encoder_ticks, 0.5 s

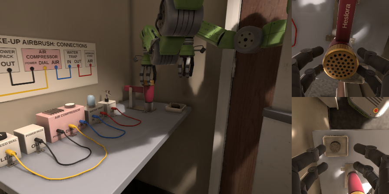R joints -12 -25 92 49 114 155 1, 463 -119 1010, 0 0 -100, -57 82 0, 46, tips 18 -32 146, 18 31 146, -18 31 146, -18 -31 146. L joints -18 35 11 69 65 -153 -147, 592 35 964, 0 0 -100, 65 -76 0, 57, tips 18 36 147, 18 -37 147, -18 -37 147, -18 37 147. Torso joints 763. Base. Camera -240 494 1107, 86 -46 -23, -47 -88 0
1914,1761,3093,2604,3346,3810,2061,46,18,-32,146,18,31,146,-18,31,146,-18,-31,146,1847,2446,2176,2829,2785,302,372,57,18,36,147,18,-37,147,-18,-37,147,-18,37,147,763,0,0,2048

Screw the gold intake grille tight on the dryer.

1914,1761,3099,2599,3343,3813,2058,46,19,-32,146,18,31,146,-18,31,146,-18,-31,146,1847,2402,2286,2752,2759,335,1108,56,18,36,147,18,-36,147,-18,-37,147,-18,36,147,761,0,0,2048
